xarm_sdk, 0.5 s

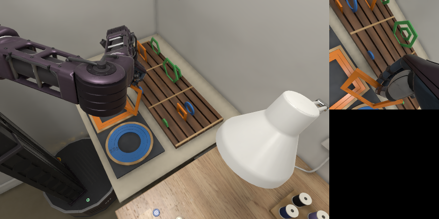R 359 -267 1022, -45 -4 -89, 89 -1 -45, 2, tips 12 32 105, 20 46 106, 5 47 105, -8 35 47, -18 35 43. Base. Camera 78 -711 1567, 42 40 -82, 68 -73 -1
arm.set_servo_cartesian([359.2, -267.0, 1021.7, -153.3, 2.2, 90.7])
arm.set_gripper_position(20)
arm.move_thumb(12.0, 31.7, 104.5)
arm.move_index(19.6, 45.6, 105.6)
arm.move_middle(5.0, 46.8, 104.8)
arm.move_ring(-8.5, 35.1, 47.4)
arm.move_little(-18.1, 34.6, 42.9)
base.move(0.0, 0.0, 0.0)

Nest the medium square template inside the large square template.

arm.set_servo_cartesian([327.7, -175.3, 984.6, -138.9, 0.4, 99.2])
arm.set_gripper_position(0)
arm.move_thumb(13.4, 43.5, 100.4)
arm.move_index(18.5, 38.8, 103.2)
arm.move_middle(5.0, 41.4, 102.4)
arm.move_ring(-8.7, 34.9, 47.5)
arm.move_little(-17.8, 34.7, 42.7)
